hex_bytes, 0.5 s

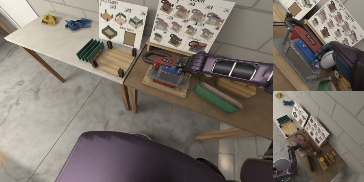R 232 452 382, 1 100 9, 15 -9 98, 16, tips 13 25 105, 20 54 105, 5 54 105, -8 34 55, -18 33 50. Base. Head 19 61. Camera 628, 0 88 48, 100 0 0

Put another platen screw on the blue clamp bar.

8007FB801800800800EA68008137F98017F68027FA8038018008007EC80C8007F2800800800800800
